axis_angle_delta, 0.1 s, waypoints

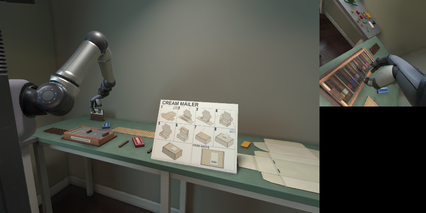R 468 -202 179, -4 -1 -100, 46 89 -3, 22, tips 13 22 104, 20 56 105, 5 56 105, -8 34 56. Base. Camera -548 -441 411, 97 -14 -20, -14 -99 1

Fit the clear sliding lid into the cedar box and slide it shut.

done
